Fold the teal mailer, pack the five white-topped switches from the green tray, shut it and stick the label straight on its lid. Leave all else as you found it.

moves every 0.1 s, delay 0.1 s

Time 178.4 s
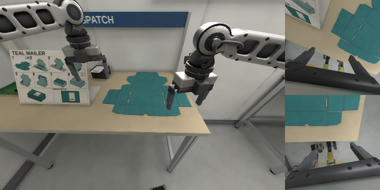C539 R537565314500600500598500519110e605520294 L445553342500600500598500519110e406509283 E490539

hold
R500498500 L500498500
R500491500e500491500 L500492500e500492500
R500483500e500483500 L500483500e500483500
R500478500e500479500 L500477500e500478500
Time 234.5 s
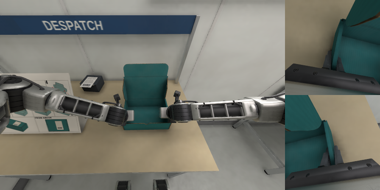C546 R531617329498584555600501502011e601552289 L474620326499585552600500503009e408546297 E499546

R500512501499501499495
R499516500499501499495
R500520500499500500495
R500521500499501500503
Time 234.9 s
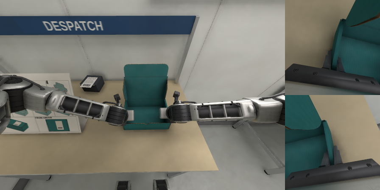C545 R531618330499583556600500502010e601553290 L474620326498585552600500503009e408546297 E499546

R500521500
hold
hold
R500504503501501500521 L500500502503500500525
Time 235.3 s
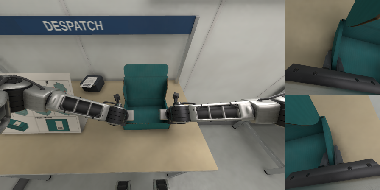C545 R531620329498585553600500502013e600554290 L474620326498585552600500503009e408546297 E499546

R500493502 L500493501
R501476494e504490500 L500477493e497489501
R501462482503500499500e507484500 L501462484e496481501
R501457476e507484499 L502457479e497480501
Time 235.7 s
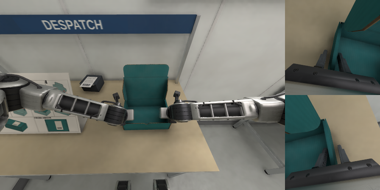C546 R531612326499585553600500502034e602549289 L474613323498584554600500503034e407541296 E499546

R502458477499500500514e507482499 L500461478499500500514e496480500
R510457482490500500500 L488473474489500500500
R519455487480500499500 L475484468480500500500
R522453488475500499500 L471488464476500500500
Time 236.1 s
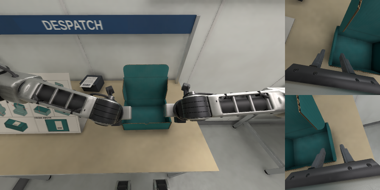C546 R535593317499589545600500502048e608538286 L470598312498589545600500503048e399532293 E499546

R522453488474500500500 L471490463474500499500
R522453488474499500500 L471490463474500499500
R520456489476499500500 L473490466476501499500
R511472493485499500500 L484494479485501499500
